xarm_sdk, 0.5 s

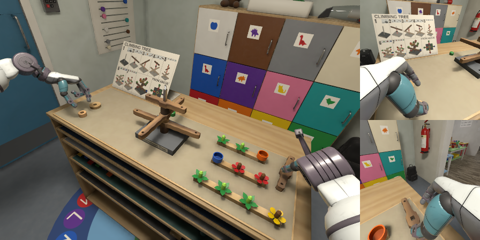R 855 -462 77, 43 30 -85, 57 -82 0, 40, tips 21 16 153, 22 100 155, 9 54 93. L 742 496 91, -7 -53 -85, -99 13 0, 31, tips 22 -23 153, 22 -93 155, 9 -54 93. Base. Camera 277 -255 572, 73 34 -59, 46 -88 7
right.set_servo_cartesian([855.2, -462.2, 76.9, -180.0, -31.5, 34.4])
right.set_gripper_position(289)
right.move_thumb(21.1, 16.1, 153.1)
right.move_index(21.6, 99.6, 154.6)
right.move_middle(8.7, 54.3, 92.7)
left.set_servo_cartesian([742.5, 496.2, 91.1, -179.9, -32.3, -97.3])
left.set_gripper_position(218)
left.move_thumb(21.7, -22.9, 153.0)
left.move_index(21.7, -93.1, 154.7)
left.move_middle(8.8, -54.5, 92.7)
base.move(0.0, 0.0, 0.0)

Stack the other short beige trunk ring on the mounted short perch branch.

right.set_servo_cartesian([855.4, -462.4, 76.8, -180.0, -31.5, 34.4])
right.set_gripper_position(292)
right.move_thumb(21.2, 15.8, 153.1)
right.move_index(21.7, 99.8, 154.6)
right.move_middle(8.7, 54.3, 92.9)
left.set_servo_cartesian([735.1, 532.2, 74.3, -180.1, -32.1, -97.7])
left.move_thumb(21.8, -22.7, 153.0)
left.move_index(21.6, -93.2, 154.7)
left.move_middle(8.8, -54.5, 92.8)
base.move(0.0, -0.1, 0.0)
